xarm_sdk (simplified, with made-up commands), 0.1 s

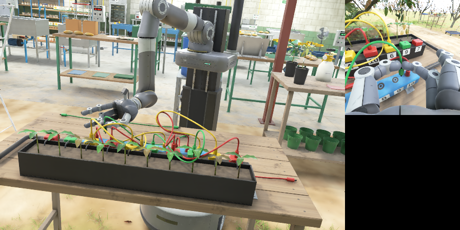R 738 -131 111, 96 -15 -22, -16 -99 0, 0, tips 0 -15 158, 30 94 176, 0 7 160, -30 94 176. Base. Camera 1640 534 572, -87 -36 -34, -41 91 9
arm.set_servo_cartesian([738.0, -131.3, 110.7, -179.7, -77.1, -9.5])
arm.set_gripper_position(0)
arm.move_thumb(0.0, -15.5, 158.0)
arm.move_index(30.3, 94.5, 176.4)
arm.move_middle(0.0, 7.3, 160.3)
arm.move_ring(-30.3, 94.2, 176.4)
base.move(0.0, 0.0, 0.0)

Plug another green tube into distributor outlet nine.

arm.set_servo_cartesian([739.7, -130.1, 95.7, -179.3, -77.8, -9.8])
arm.move_thumb(0.0, -7.5, 154.0)
arm.move_index(30.3, 94.4, 176.4)
arm.move_middle(0.0, -4.7, 153.3)
arm.move_ring(-30.3, 93.8, 176.6)
